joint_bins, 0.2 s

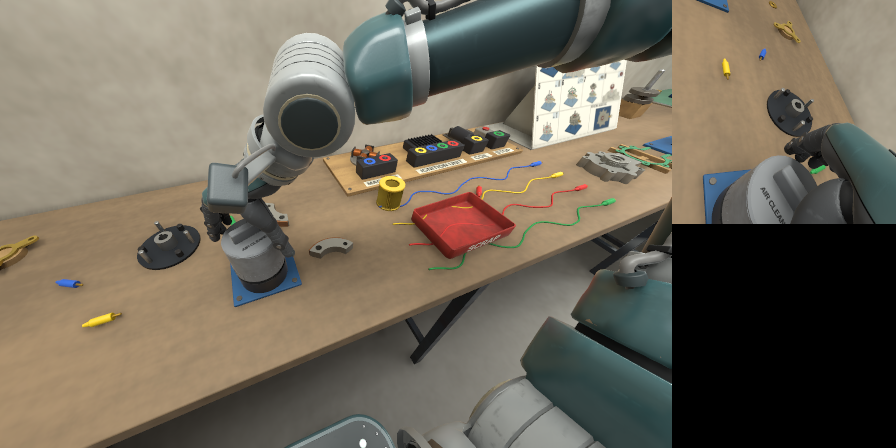R joints 153 38 -126 128 120 -38 23, 381 10 94, -1 1 -100, 60 80 0, 96, tips 15 -12 123, 21 106 124, 4 107 125, -12 107 121, -28 104 102. Torso joints 448. Base. Head -20 45. Camera 129 -31 352, 66 -24 -71, -34 -94 0

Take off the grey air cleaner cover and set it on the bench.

164 91 105 136 111 138 224 255 128 128 128 128 128 128 128 128 128 128 128 128 128 128 128 128 128 128 128 128 128
